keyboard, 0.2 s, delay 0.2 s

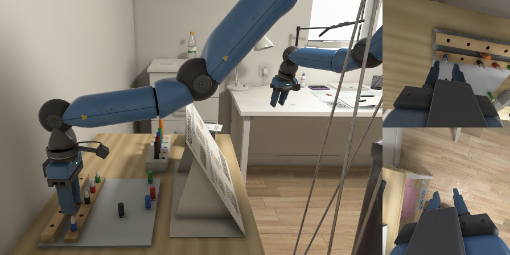R 378 392 1353, -10 95 30, 90 -5 43, 34. L -289 450 667, 1 100 0, 0 0 100, 34. Base. Camera 1345, 0 35 94, 100 -1 0

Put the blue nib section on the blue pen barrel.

-
